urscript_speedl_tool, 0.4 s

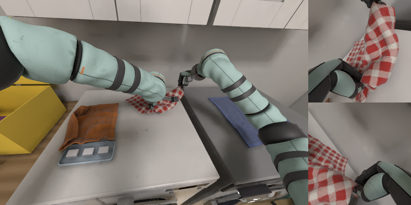R 150 267 454, -5 99 15, -31 -16 94, 0, tips 11 38 102, 18 45 105, 4 45 104. L 4 337 367, 0 100 0, 13 0 -99, 0, tips 11 -42 101, 19 -47 105, 4 -43 103. Base. Head -8 22. Camera 473, 3 63 77, 100 -4 0

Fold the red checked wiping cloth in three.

speedl(in_tool([0.010, -0.053, -0.011, 0.01, 0.00, 0.00]), a=5) # right
rq_move(255) # right
set_thumb([0.000, 0.000, 0.000]) # right
set_index([0.000, 0.000, 0.000]) # right
set_middle([0.000, 0.000, 0.000]) # right
speedl(in_tool([-0.028, 0.009, -0.073, 0.02, 0.00, 0.19]), a=5) # left
rq_move(255) # left
set_thumb([0.000, 0.000, 0.000]) # left
set_index([0.000, 0.000, 0.000]) # left
set_middle([0.000, 0.000, 0.000]) # left
set_base([0.000, 0.000, 0.000])
set_head([0.00, 0.00])
